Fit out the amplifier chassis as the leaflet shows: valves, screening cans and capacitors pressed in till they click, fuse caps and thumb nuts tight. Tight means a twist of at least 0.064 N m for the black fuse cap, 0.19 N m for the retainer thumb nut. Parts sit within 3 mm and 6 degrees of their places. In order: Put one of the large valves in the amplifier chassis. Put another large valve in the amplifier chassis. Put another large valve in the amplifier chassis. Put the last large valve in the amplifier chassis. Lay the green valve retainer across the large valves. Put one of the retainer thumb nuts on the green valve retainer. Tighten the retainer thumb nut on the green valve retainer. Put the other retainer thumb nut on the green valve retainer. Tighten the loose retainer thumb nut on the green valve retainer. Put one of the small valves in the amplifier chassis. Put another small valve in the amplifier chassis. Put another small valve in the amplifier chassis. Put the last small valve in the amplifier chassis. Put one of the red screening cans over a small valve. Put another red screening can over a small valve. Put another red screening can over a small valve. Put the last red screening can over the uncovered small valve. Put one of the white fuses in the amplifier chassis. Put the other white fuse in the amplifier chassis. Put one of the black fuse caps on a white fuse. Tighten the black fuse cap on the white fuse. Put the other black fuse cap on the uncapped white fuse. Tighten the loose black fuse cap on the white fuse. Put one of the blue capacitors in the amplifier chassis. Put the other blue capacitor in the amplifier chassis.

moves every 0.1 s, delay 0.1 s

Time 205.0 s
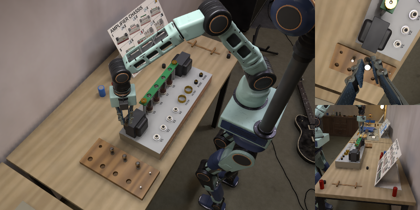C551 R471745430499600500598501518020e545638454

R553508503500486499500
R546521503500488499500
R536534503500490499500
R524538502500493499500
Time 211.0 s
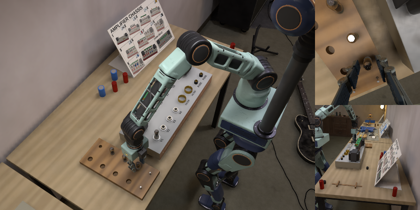C551 R479787400500600500567500574043e531657439

hold
hold
hold
hold
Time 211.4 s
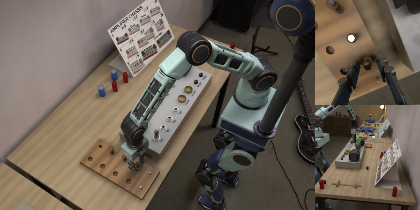C551 R479787400500600500567500574043e531657439

hold
hold
hold
hold
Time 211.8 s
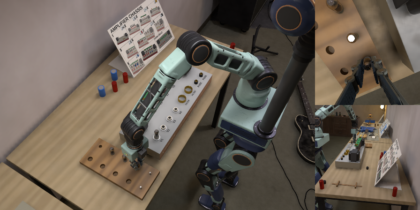C551 R479787400500600500567500574020e531657439

R500498501
R501488502
R503477504500501500500e509485510
R509467513500504500500
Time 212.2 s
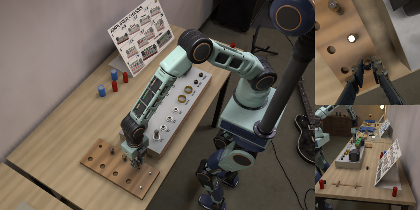C551 R479784401500600500567500574019e532655440

R514461522500506500500
R518460529500507499500
R521461532500509499500
R522463534500510499500
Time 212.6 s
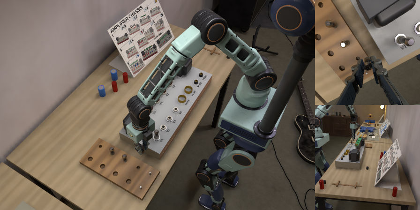C551 R486767411499600500574501567019e542642447

R523465535500510499500
R525474539500511499500
R527486543501511499500
R528499544501512498500
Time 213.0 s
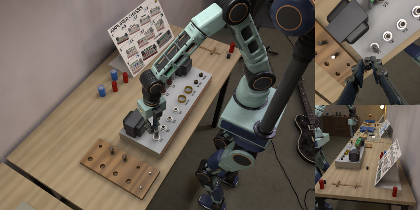C551 R496754428499600499584501554019e558629456

R526510542500512498500
R518523531500508499500
R511530518501505500500
R505527509
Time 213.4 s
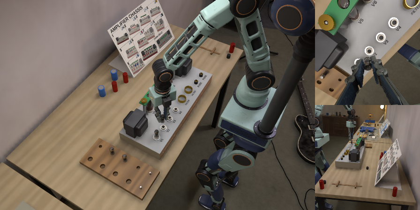C551 R506760443500600499591500541019e565626460

R502519503
R501509501500500500500
hold
hold
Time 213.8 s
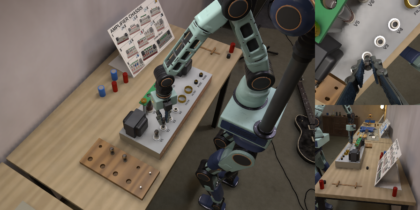C551 R507767445500600500592500540019e560628460

hold
hold
R499505500
R499510500
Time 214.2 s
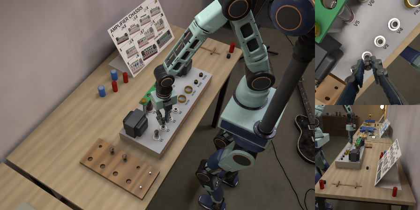C551 R507767445500600500592500540019e560628460

R499510500
R499507500
R500506500
R500505500
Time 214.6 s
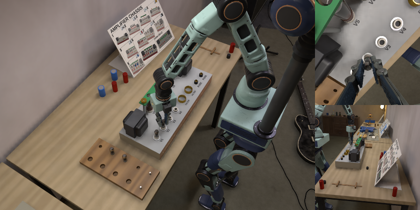C551 R506771445500600500592500540019e557630460

R499506500
R499506500
R499505500
hold
